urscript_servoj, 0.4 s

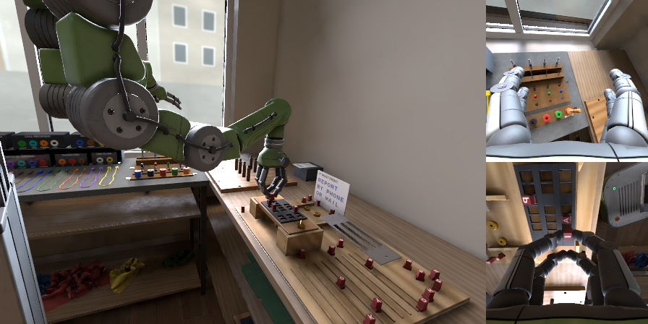R joints -8 2 52 54 127 139 -25, 543 -137 130, 0 -1 -100, -94 34 0, 7, tips 18 -10 147, 18 13 147, -18 5 146, -18 -7 146. L joints 42 -3 48 94 147 106 -105, 498 572 352, 59 52 -62, 78 -57 26, 126, tips 18 74 147, 18 -74 147, -18 -74 147, -18 74 147. Torso joints 754. Base. Camera 3 -591 425, 65 71 -27, 75 -66 5
servoj([-0.1317, 0.0410, 0.9008, 0.9448, 2.2131, 2.4189, -0.4441]) # right
rq_move(240) # right
set_thumb([0.018, -0.010, 0.147]) # right
set_index([0.018, 0.013, 0.147]) # right
set_middle([-0.018, 0.005, 0.146]) # right
set_ring([-0.018, -0.007, 0.146]) # right
servoj([0.7361, -0.0514, 0.8419, 1.6462, 2.5633, 1.8525, -1.8307]) # left
rq_move(0) # left
set_thumb([0.018, 0.074, 0.147]) # left
set_index([0.018, -0.074, 0.147]) # left
set_middle([-0.018, -0.074, 0.147]) # left
set_ring([-0.018, 0.074, 0.147]) # left
set_torso([0.754])
set_base([0.000, 0.000, 0.0000])

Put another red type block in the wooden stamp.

servoj([-0.1288, 0.0389, 0.8781, 0.9628, 2.2362, 2.3917, -0.4205]) # right
rq_move(255) # right
set_thumb([0.018, -0.003, 0.144]) # right
set_index([0.018, 0.003, 0.143]) # right
set_middle([-0.018, -0.001, 0.143]) # right
set_ring([-0.018, 0.000, 0.143]) # right
